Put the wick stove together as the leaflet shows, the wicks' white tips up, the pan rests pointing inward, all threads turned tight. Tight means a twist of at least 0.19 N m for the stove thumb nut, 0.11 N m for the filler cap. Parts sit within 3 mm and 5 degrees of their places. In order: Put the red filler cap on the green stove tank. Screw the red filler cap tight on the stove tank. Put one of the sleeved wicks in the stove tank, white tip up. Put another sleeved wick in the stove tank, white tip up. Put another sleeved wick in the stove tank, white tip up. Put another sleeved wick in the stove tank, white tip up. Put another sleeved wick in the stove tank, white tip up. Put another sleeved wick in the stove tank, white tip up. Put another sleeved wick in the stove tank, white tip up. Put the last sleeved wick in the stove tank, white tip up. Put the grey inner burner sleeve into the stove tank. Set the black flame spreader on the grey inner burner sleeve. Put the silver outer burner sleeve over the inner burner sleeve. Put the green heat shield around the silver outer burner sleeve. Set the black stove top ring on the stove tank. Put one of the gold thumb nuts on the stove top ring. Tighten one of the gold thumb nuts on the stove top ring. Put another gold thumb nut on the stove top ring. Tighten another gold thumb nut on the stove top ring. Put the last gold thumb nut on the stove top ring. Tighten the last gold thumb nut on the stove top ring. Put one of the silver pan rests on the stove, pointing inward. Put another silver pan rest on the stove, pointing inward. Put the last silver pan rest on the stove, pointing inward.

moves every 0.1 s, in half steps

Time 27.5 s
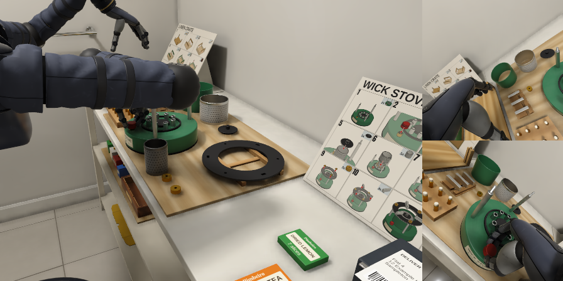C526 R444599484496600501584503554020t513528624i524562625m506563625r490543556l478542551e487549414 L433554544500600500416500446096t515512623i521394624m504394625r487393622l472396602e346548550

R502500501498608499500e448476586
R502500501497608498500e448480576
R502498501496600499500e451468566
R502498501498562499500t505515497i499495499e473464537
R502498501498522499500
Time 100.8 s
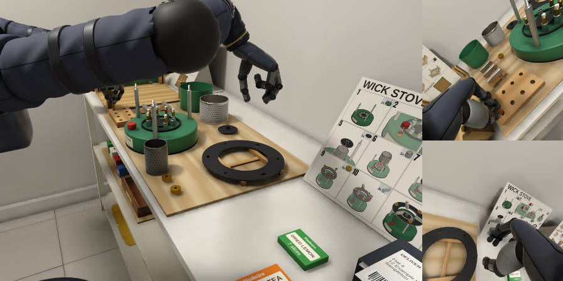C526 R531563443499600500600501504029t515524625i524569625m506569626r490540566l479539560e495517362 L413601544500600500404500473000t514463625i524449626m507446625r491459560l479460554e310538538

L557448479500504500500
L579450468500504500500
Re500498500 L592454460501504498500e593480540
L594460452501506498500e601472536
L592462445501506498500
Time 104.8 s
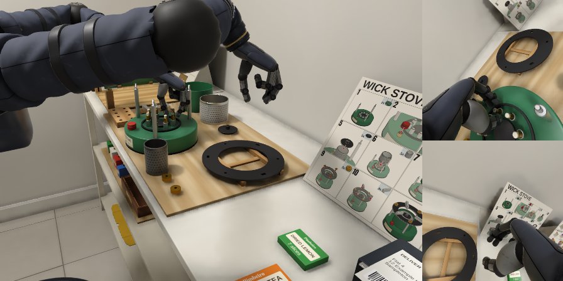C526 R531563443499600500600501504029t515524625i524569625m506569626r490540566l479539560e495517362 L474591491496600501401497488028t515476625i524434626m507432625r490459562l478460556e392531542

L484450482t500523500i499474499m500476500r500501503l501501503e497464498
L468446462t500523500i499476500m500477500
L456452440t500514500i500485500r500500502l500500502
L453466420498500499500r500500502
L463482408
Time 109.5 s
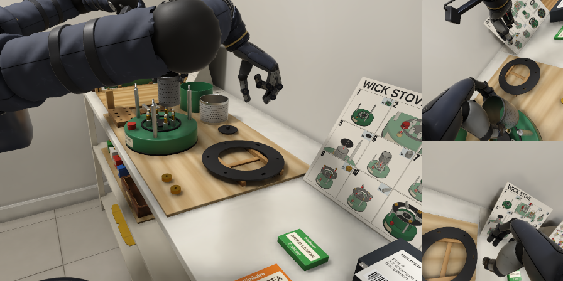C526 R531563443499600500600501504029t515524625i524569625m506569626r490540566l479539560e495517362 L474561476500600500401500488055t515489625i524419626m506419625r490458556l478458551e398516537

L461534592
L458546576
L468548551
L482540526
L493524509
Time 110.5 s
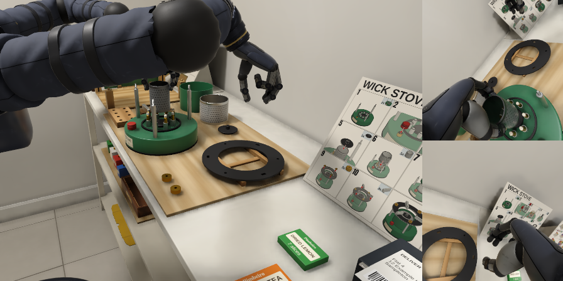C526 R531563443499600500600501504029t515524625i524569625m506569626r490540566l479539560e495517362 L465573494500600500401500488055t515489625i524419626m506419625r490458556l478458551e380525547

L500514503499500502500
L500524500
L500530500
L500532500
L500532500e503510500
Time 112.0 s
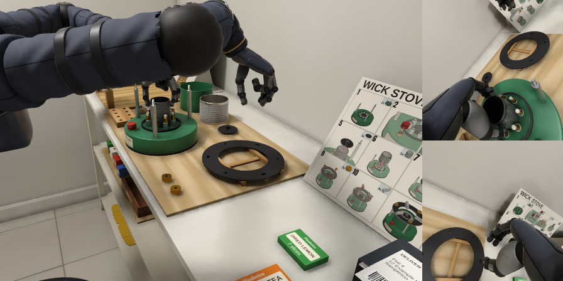C526 R530569452499600500598501520029t515524625i524569625m506569626r490540566l479539560e496519366 L465586495499600499401499488058t515491625i524419626m506419626r490458556l478458551e381531547

R482556588501454498500 L500478500t500503500i500496500m500496500
R484556589501452498500e506528551 L499464504t500506500i500493500m500493500r500501502l500501501
R484556589501452498500e504528554 L494458518r501503503l501502505
R484556589501452498500e501532557 L488454539t500501500r500501506l500501503
R482558590502452501500e497534562 L481456564r500500504l501501505
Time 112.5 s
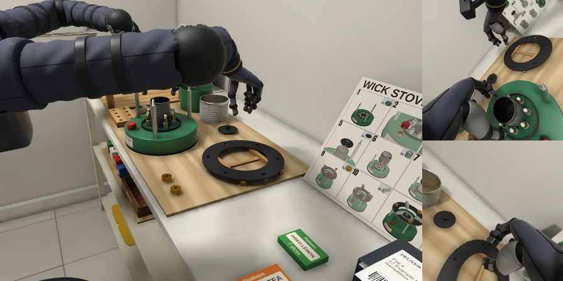C526 R525585476500600499579501561029t515524625i524569625m506569626r490540566l479539560e497528381 L464576499499600499401499488071t515497625i524411626m507411626r490460560l478460554e376527548

R482558590502452501500 L475460584r500500503l501501504
R484556592501452498500 L470464593501500498500r500500502e422492512
R485556590501452498500 L470466596r500500502l500501502
R485556587503452500500 L471470595r500500502
R486556583503454500500 L472474590500500500500r500500502l500500501
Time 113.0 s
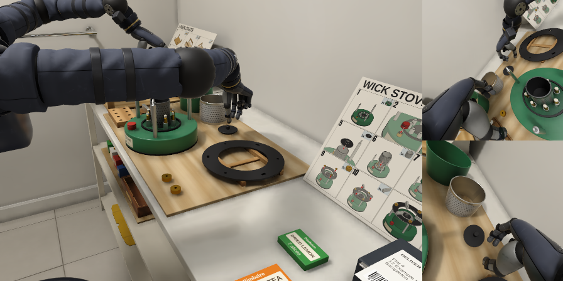C526 R520600501499600499544501590029t515524625i524569625m506569626r490540566l479539560e493540402 L456567524500600500401500488070t515495625i524411626m507411626r490460564l478461559e357526551

R490544568501464498500 L477480571r500500502
R493530548501474498500 L483486550
R496514525503486500500 L491492524
hold
hold
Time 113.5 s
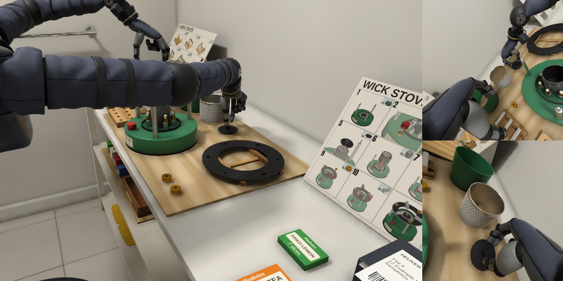C526 R518607512500600500524500597029t515524625i524569625m506569626r490540566l479539560e486548415 L452563536500600500401500488070t515495625i524411626m507411626r490460566l479461559e350527551

L501500498
R500500500t500505500i500496500m500495500
R498506499t500506500i500495500m500494500
R500514497t500506500i500495500m500494500
R502516497t500505500i500495500m500494500
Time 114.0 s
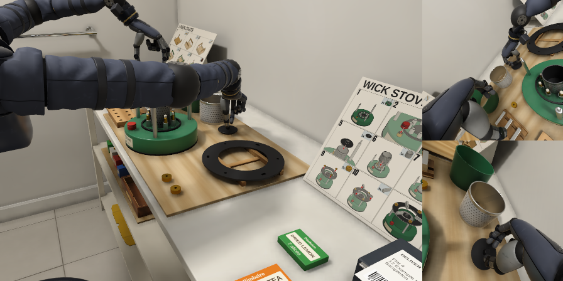C526 R518609512500600500525500597019t515530625i524564625m506563626r490540566l479539560e486549414 L452563535500600500401500488070t515495625i524411626m507411626r490460566l479461559e350527551

R501514498t500505500i500495500m500494500
R500510500t500505500i500495500m500494500
R498506499501502498500t500505500i499495500m500494500
Rt500501500i499495500m500494500
R501500498500500500500t500503499i499499500m500498499
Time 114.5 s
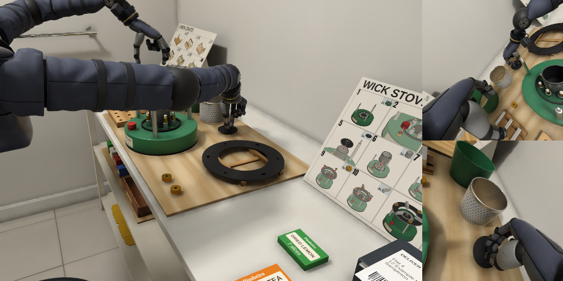C526 R518611512500600501526499597008t515534625i524558626m507556626r490540566l479539560e486550414 L452563535500600500401500488070t515495625i524411626m507411626r490460566l479461559e350527551

Rt501508497i499498498m499497497r500500499l500500498
Rt501512496i499497498m499497497r500500497l501500497
hold
Rt500509498i499494499r500500497l501501497
Rt500506499i499495499m500498500r500500497
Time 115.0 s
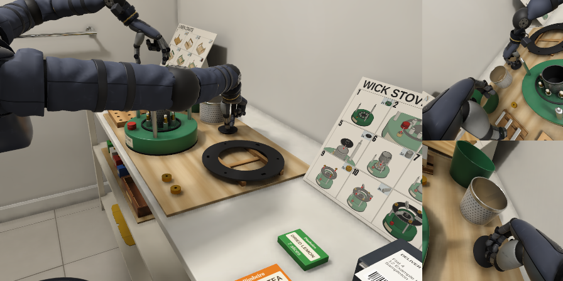C526 R519611512500600500525500597005t515536624i524559626m506554625r490540563l479539556e486550414 L452563535500600500401500488070t515495625i524411626m507411626r490460566l479461559e350527551

Rl500500498
Rt500506498r500501497l500500498
R498496499l500501498
R493474492
R485448483e523460470
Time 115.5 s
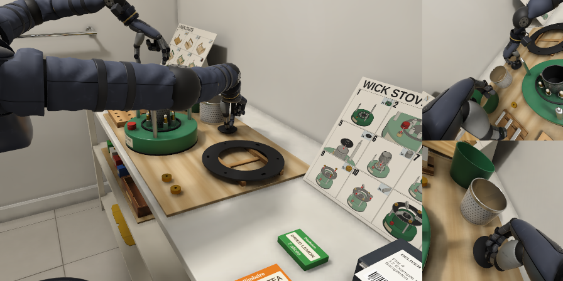C526 R518609511500600500525500597006t515536624i524559626m506554626r490541559l479540553e487549413 L452563536500600500401500488070t515495625i524411626m507411626r490460566l479461559e350527551

R468430467
R447422451t500507498r499501499
R432424447t500508498i499494498
R424430448500500500500t500509497m500497498r500501499l500501499
R415434456502500501500r500501498
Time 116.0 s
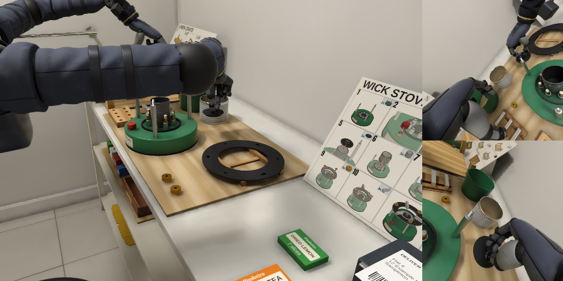C526 R504590499501600501526499597005t514536624i524558626m506554626r490542558l478541553e495534395 L452563535500600500401500488070t515495625i524411626m507411626r490460566l479461559e350527551

R409438464l500501498e506452464
R403442475500500500500
R398448484
R393460497502498501500
R397474508
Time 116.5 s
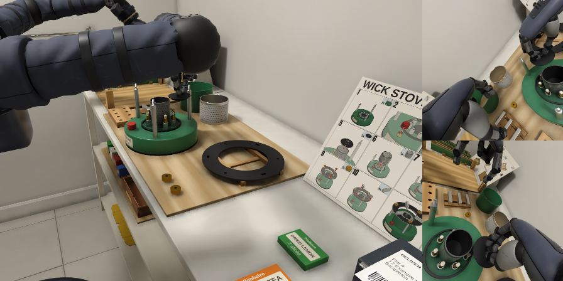C526 R477575493502600503525497597005t514536624i524558626m506554625r490542556l478542551e496524391 L452563535500600500401500488070t515495625i524411626m507411626r490460566l479461559e350527551

R423496511e489486537
R450512509500500500500e493494525
R476512504
R494506501
hold
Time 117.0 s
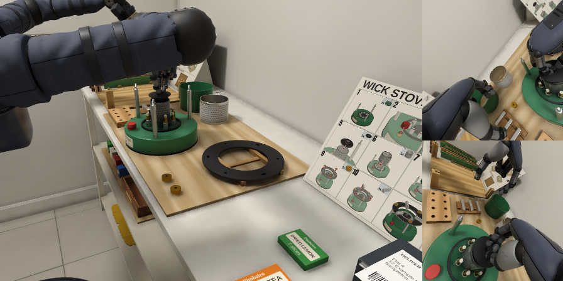C526 R465576495501600503525496597005t514536624i524558626m506554625r490542556l478542551e494522397 L452563535500600500401500488070t515495625i524411626m507411626r490460566l479461559e350527551

hold
R498502499503500502500
R500506497505500504500
R500510497
R501514498
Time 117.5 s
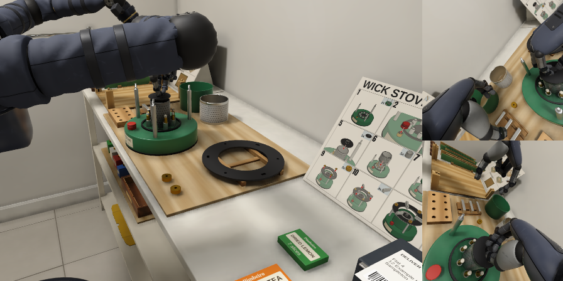C526 R465577494500600505525495597005t514536624i524558626m506554625r490542556l478542551e494524395 L452563535500600500401500488070t515495625i524411626m507411626r490460566l479461559e350527551

R500514500
R500510500
Rt501508498i499493497m500498499r500501499
hold
Rt501507498i499494498
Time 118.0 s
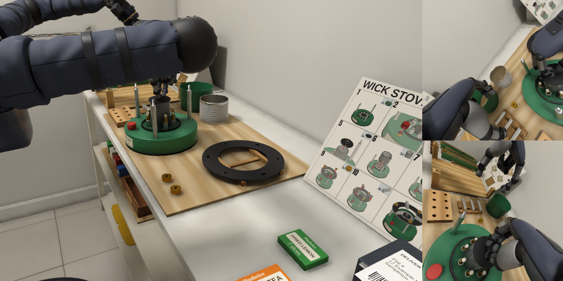C526 R464580494500600505525495597006t514536624i524558626m506555626r490543556l478541551e495526395 L452563535500600500401500488070t515495625i524411626m507411626r490460566l479461559e350527551

Rt501505499i499495499m500499500r500500501l500499501
Rr500499502
Ri499495498l501499502 Lt500505499i499493498m500497499r500500501
Lt499518497i499479494m499486497r499499514l501501507
Lt499530491i498471489m499475493r497476541l499494528
Lt501532485i497472487m498468487r497434544l494460544
Lt500523485i498480487m498478489r498415520l490421521
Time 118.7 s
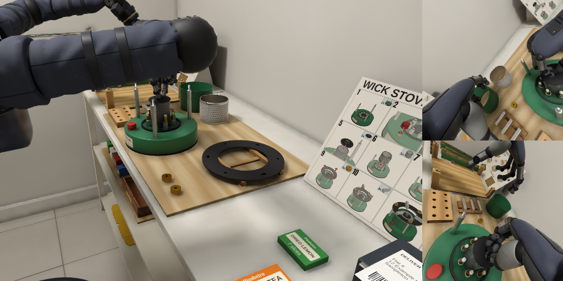C526 R465580494500600505525495597006t514536625i524558625m506555626r490542558l479541553e495525395 L452563535500600500401500488096t515529614i521378613m505380615r487416616l474438602e350527551

Lt500511491m499486491r501443499l490426496
Lt500504496m499493495r501478493l496457479
Lt500501498r500489494l501487487
Rt501504499i499496499 Lt500496503i500504504m500504504r500499502l504503503
R500500500t500501500i500499500m500499500 Lt500489509i500512510m500512510r500509508l503509509
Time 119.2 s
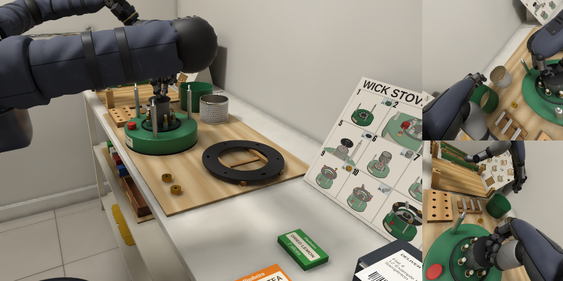C526 R465580494500600505525495597006t514536625i524558626m506555626r490542558l479541553e495525395 L452563535500600500401500488096t515534609i521373609m504373612r488374609l471380589e350527551

R500498500t500499500i500501500m500501500 Lt500488509m500512510r500512509l502508508
Rt500498500i500502500m500502500 Lt500490507i500508506m500506504r500505504
R500498500t500497500i500503500m500504500 Li500505503m500504502r500502502l500502502
R500496500t500496500i500504500m500505500 Lt500502499i500501500
R501490498t500494500i500505500m500509500r500498503l500499502 L503502500t500506495i500502501r500502501l500501501
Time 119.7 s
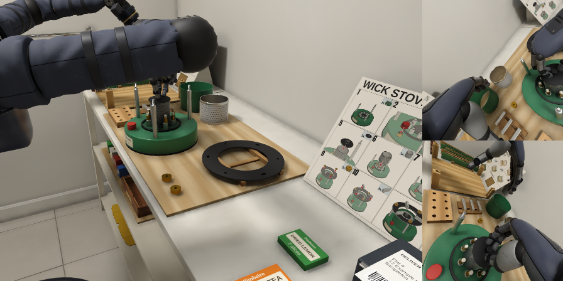C526 R464579494500600505525495597013t514532625i524562626m506559626r490542558l479541553e495525395 L452563535500600500401500488096t515523618i521384618m504384619r488383616l472387596e350527551

R504476495t501496500m500507500r500497504 L523514500t500501499i500501501
R510464487500502500500i499502500r500499506l501498503 L549528503t500496502i500498499
R528460464499506502500l501498503 L574540502i500499499m500501500
R548462439499510502500r500501503e509476431 L593550502t501500500i500501501m500500501e583506494
R563466423498514499500r500500502l500500502e508478412 L600554502t500499500i500499500m500499500e590508489
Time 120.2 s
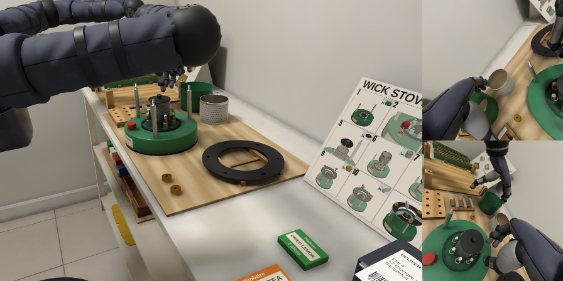C526 R472569485500600505531495595022t515528625i523566626m506566626r490540565l479538557e496521386 L470574536499600499401499488096t515522617i521384618m504384620r488384616l472387596e365528550

R567470415498514499500e504488407 L600556502t500496501i500501500m500501500e590516482
R565476414497514500500e500496406 L599556504t500499501i500501501m500501500e591524475
R567478415497514500500l500501501e494500407 L599556504t500501500e593526469
R568480416497514500500e489502410 L599556504m500499500
R568480416497514500500e485504412 L594552503
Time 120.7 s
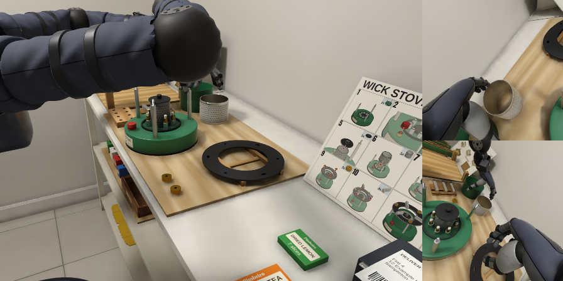C526 R489563464501600504542496590023t515528625i523566626m506566626r490540566l479539559e495519360 L494588537499600499401499488096t515521618i521385619m504385620r488384616l472387596e391534543

R568480413497514500500l500500501e481510417 L577542502
R568482413497514500500e478510421 L554528502
R567484415497514500500e474506429 L526514503
R567484415497514500500
R567484415497514500500
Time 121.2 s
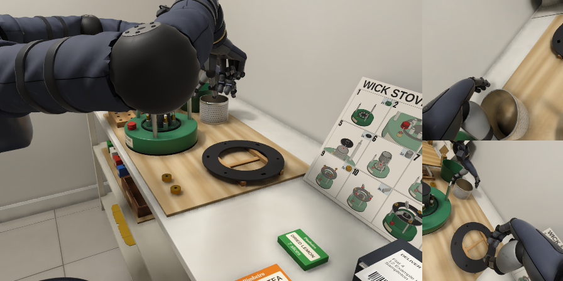C526 R511558437500600502555499583023t515528625i523566626m506566626r490540566l478539560e489522339 L507595538500600500401500488096t515521618i521385619m504384620r488384616l472387596e403539536

R567484415499516502500
R567486415499516502500
R566488419497514500500
R553490435497510500500
R536492454498508499500 L500500500
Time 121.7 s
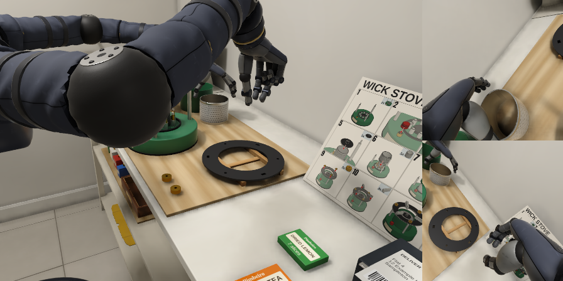C526 R527555417500600500565500576023t515528625i523566626m506566626r490540566l478539560e483526327 L507594538500600500401500488096t515521618i521385619m504384620r488384616l472387596e403539536

R517496478
R505500494
hold
hold
L500508500
L500518497
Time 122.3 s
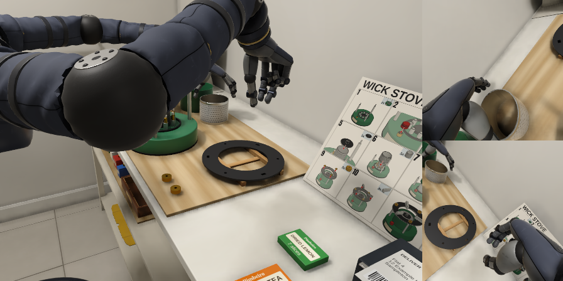C526 R529555415500600500566500575023t515528625i523566626m506566626r490540566l478539560e482527325 L507595538500600500401500488096t515521618i521385619m504384620r488384616l472387596e403539536

L500518497
L500512500
hold
hold
L498500499
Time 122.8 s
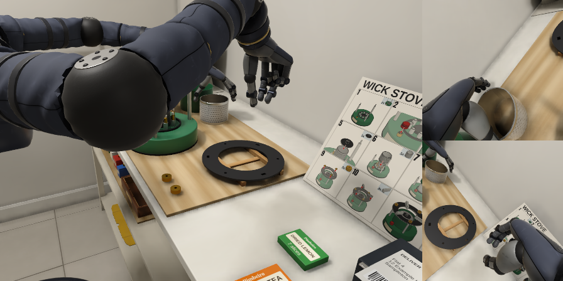C526 R529555415500600500566500575023t515528625i523566626m506566626r490540566l478539560e482527325 L507598538500600500401500488096t515521618i521385619m504384620r488384616l472387596e403541536

hold
Lt500496502i500506503m500505503r500504503l500504503
Lt500495503i500507504r500505503l500505503
Lm500505503r500506503l500504503
Lt500496503i500505503m500505503r500506503l500505503
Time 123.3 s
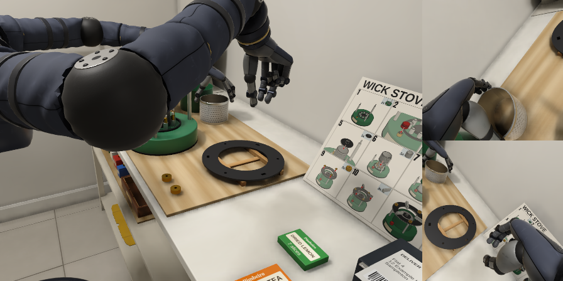C526 R529555415500600500566500575023t515528625i523566626m506566626r490540566l478539560e482527325 L507598537500600500401500488096t515517620i521391623m504389623r488389619l472392599e403541536

Lt500496502i500505502m500505502r500505502l500505503
Lt500495502i500505502m500506501r500505501l500504503
Lt500493502i500499500m500505500r500504500
Lt500499500m500506500r500505500
Lm500501500r500505500l501502501
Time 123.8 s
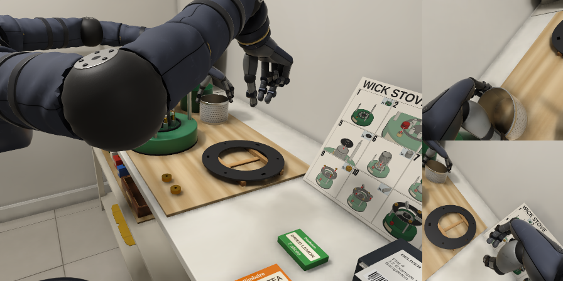C526 R529555415500600500566500575023t515528625i523566626m506566626r490540566l478539560e482527325 L507598537500600500401500488096t515513623i521393624m504397625r488397621l472397603e403541536

Lt500490503i500507503m500503501l501504502
Lt500477505i500512504m500506501
Lt500468505i500516504m500509501l500502501
hold
Lt500467504i499518504m500512500r500505501l500503501
L502502501m500513500
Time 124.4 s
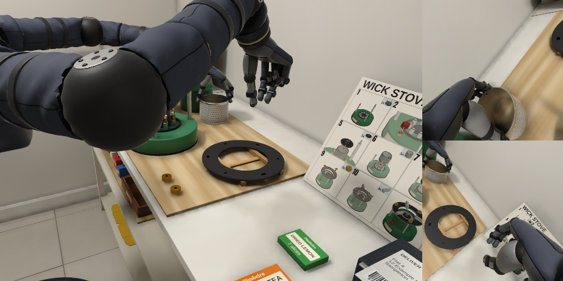C526 R529555415500600500566500575023t515528625i523566626m506566626r490540566l478539560e482527325 L507598537500600500401500488096t515511623i521396625m504397625r488401622l472403606e403541536

hold
hold
L500492500
L500484500
L502486501501500498500
L500492500
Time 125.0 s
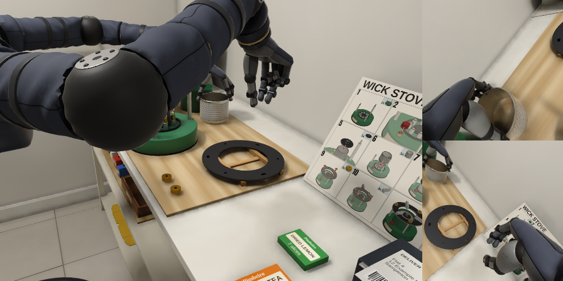C526 R529555415500600500566500575023t515528625i523566626m506566626r490540566l478539560e482527325 L507596538500600500401500488096t515511623i521396625m503398625r487402622l472404606e403540536

hold
hold
L492482501
L479464501
L456450501
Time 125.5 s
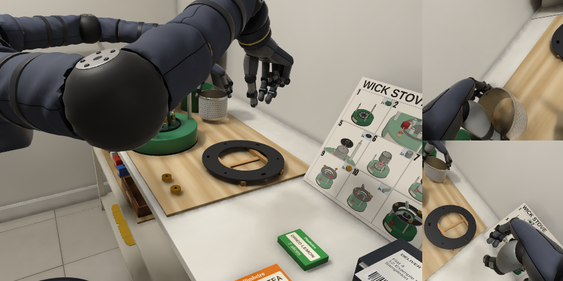C526 R529555415500600500566500575023t515528625i523566626m506566626r490540566l478539560e482527325 L505592538500600500401500488096t515511623i521396625m503398625r487402622l472404606e401538538

L436446498
L422440495e428460537
Re497492498 L416440487499500502500
L416440477
L419440467
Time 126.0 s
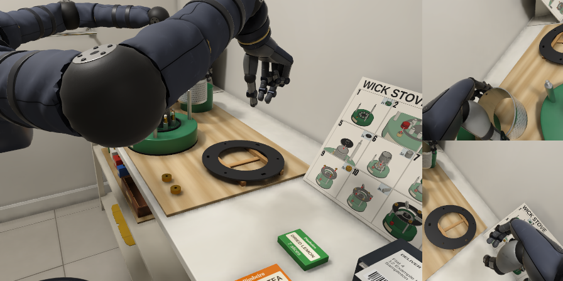C526 R529555415500600500566500575023t515528625i523566626m506566626r490540566l478539560e481525325 L484576535501600501401501488096t515511623i521396625m503398625r487402622l472404606e381528547

L423444455t499468504i498517504m501512501
L432444444
L442446431498500503500
L453450420
L469456410
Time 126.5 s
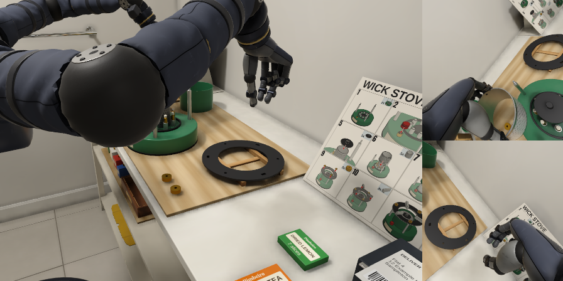C526 R529555415500600500566500575023t515528625i523566626m506566626r490540566l478539560e481525325 L467562518500600500401500488096t514512623i521396625m503398626r487402622l472404606e370522549

L480464406e524466489
L489476407499502502500e535468484
L496490418e542476482
L500504442
L502514466
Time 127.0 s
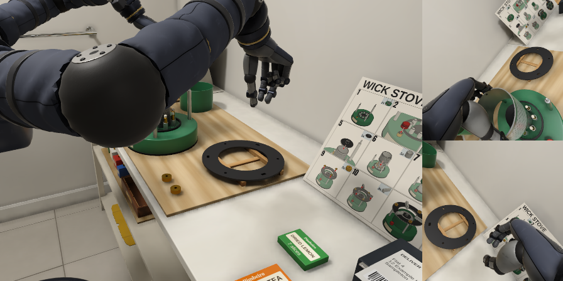C526 R529555415500600500566500575023t515528625i523566626m506566626r490540566l478539560e481525325 L465557496499600500401499488096t514512623i521396625m503398626r487402622l472404606e378516545

L501512486
L500504497
hold
hold
L500500500497500500500
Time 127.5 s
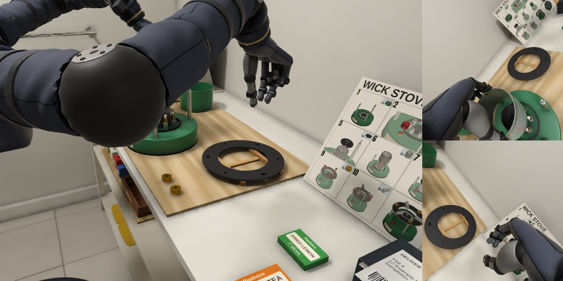C526 R529555415500600500566500575023t515528625i523566626m506566626r490540566l478539560e481525325 L465559494499600499401499488096t514512623i521396625m503398626r487402622l472404606e379516545

L501502498496500499500
L500516500497500498500
L500532500
L498546499
L500552500
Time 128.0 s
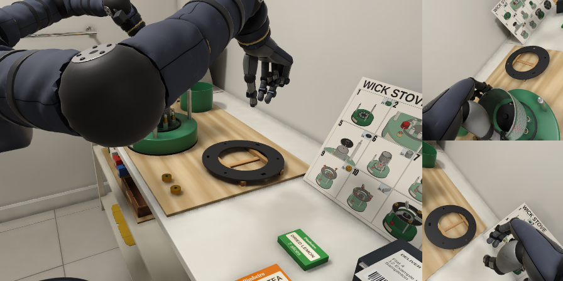C526 R529555415500600500566500575023t515528625i523566626m506566626r490540566l478539560e481525325 L465567494500600497401500488096t514512623i521396625m503398626r487402622l472404606e379520546

L499554502
L499552502e499520504
L498552499e504520501
L498550499e504522501
L500542500
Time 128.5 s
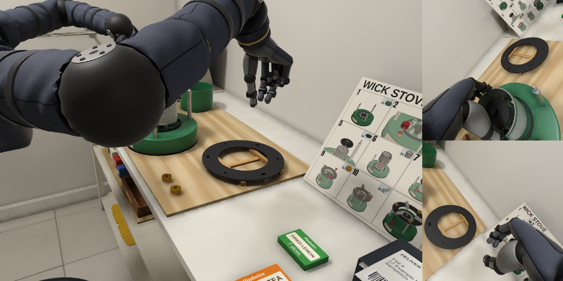C526 R529555415500600500566500575023t515528625i523566626m506566626r490540566l478539560e481525325 L465581494500600497401500488096t514512623i521396625m503398626r487402622l472404606e380527547

L500532500i498515503m502511500r502503500
L500516500
L498504499
hold
hold
Lt500475504i499511503m501508500r501503500l500501501
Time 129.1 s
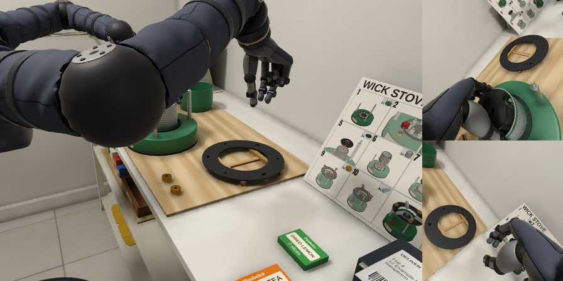C526 R529555415500600500566500575023t515528625i523566626m506566626r490540566l478539560e481525325 L465584494500600497401500488096t514512623i521396625m504399625r488402622l472404606e380529547

L500498500t500492502i499503501m500503500r500501500l500500501
L500496500t500501500i500499500m500499500r500499500l500499500
L500492500t500502499i500497499m500498500r500497500l500498499
L500478500t500502498i500496498m500496500r500496500l500496498
L500462503t500504498i500495498m500495500r500495500l500495498
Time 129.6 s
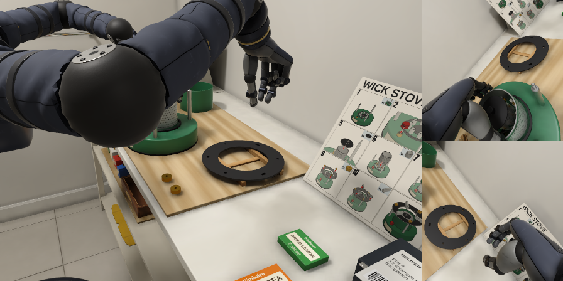C526 R529555415500600500566500575023t515528625i523566626m506566626r490540566l478539560e481525325 L465582494500600497401500488096t514515622i521394624m504396625r488399622l473402606e380528547

L505444519500498500500t500504497i500493496m500491496r500487496l500492496
L512436540502496501500t501503499i500491496l500491494
L520454562504492501500e483474502
L524478573504492501500i500494497
L520506556503494500500l499496497
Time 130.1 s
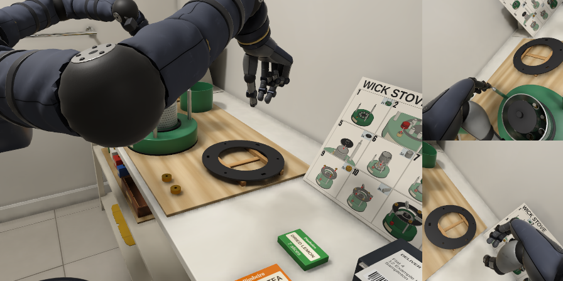C526 R529555415500600500566500575023t515528625i523566626m506566626r490540566l478539560e481525325 L469570506500600499401500484096t515519620i521389622m504387622r488387618l473395602e377522547

L511524531500496500500
L503520512
L500506503
hold
hold
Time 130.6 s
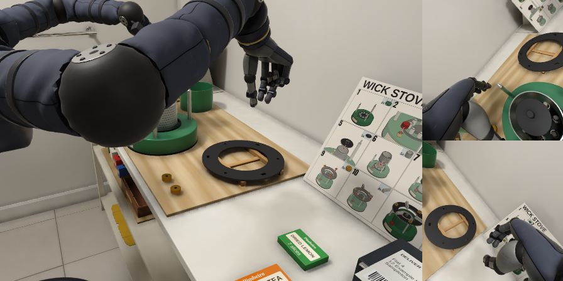C526 R529555415500600500566500575023t515528625i523566626m506566626r490540566l478539560e481525325 L470573510500600499402499482096t515519620i521389622m504387622r488387618l473394601e376524548

L507508521501498498500t500502498i500497497m500498499r500498499l499494496
L515516545501494498500t500507496i500490493m500490493r500491494l499489492
L522524569500492500500t501515490i500482486m500487490r500487491l497482483
L526528584500490500500t500514489i500485488m500489491
L528532591500490500500t499508492i500490491m500491493r500492493l498492491
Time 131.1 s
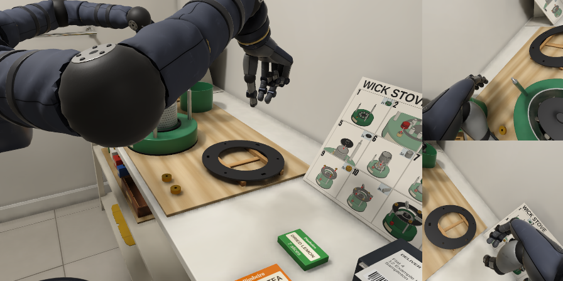C526 R529555415500600500566500575023t515528625i523566626m506566626r490540566l478539560e481525325 L475578524500600500403500477096t516533611i521374611m504375612r488375610l470377586e375528548

L530532592500490500500t499504495r500495495e506510499
L530532592501490498500
L531530593503488500500
L530532592503488500500
L531532590501490498500
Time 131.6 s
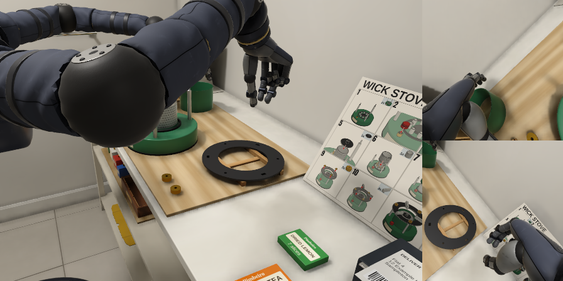C526 R529555415500600500566500575023t515528625i523566626m506566626r490540566l478539560e481525325 L483587550499600500406499467096t515536606i521370607m504370608r488370605l469375584e380532548

L531532590501490498500
L527530585501490498500
L522524566501492498500
L515516545501494498500
L509506525
